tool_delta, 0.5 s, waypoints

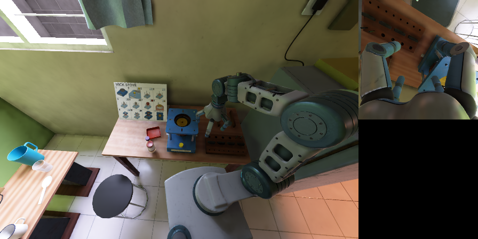R 174 561 399, 0 100 0, -92 -1 38, 119, tips 0 -68 158, 70 0 158, 0 70 158, -70 0 158. Base. Head -11 52. Camera 772, 0 79 61, 100 0 0

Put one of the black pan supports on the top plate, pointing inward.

R508458587501500536460t500523500i478500500m500479500r521500500 B500500500 E501500
